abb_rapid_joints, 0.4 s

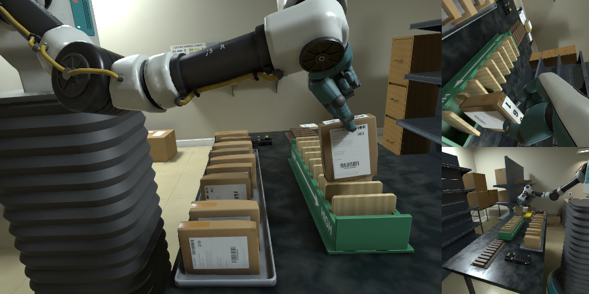R joints 45 24 56 -120 84 69, 625 -253 970, 50 -1 -87, 0 100 -1, 13, tips 16 27 124, 15 67 125, 7 44 64, -10 42 57, -22 41 52. Torso joints 381. Base. Camera 459 -730 1093, -10 95 -31, 99 7 -9
MoveAbsJ [44.9,24.2,56.1,-120.2,84.3,68.8], vmax, fine, tool0;
g_MoveTo 13.1;
Set_thumb [15.7,27.4,124.1];
Set_index [15.5,66.7,125.3];
Set_middle [6.6,44.3,64.4];
Set_ring [-10.3,42.2,56.9];
Set_little [-21.6,41.2,51.8];
Set_torso [381.1];
Set_base [0.0,0.0,0.0];

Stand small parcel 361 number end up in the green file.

MoveAbsJ [44.6,25.3,55.6,-118.6,84.3,67.9], vmax, fine, tool0;
g_MoveTo 0.0;
Set_thumb [15.8,35.0,122.5];
Set_index [16.4,59.1,123.5];
Set_middle [6.6,43.8,64.6];
Set_ring [-10.4,42.4,56.6];
Set_little [-21.2,41.2,51.8];
Set_base [15.7,52.0,0.1];
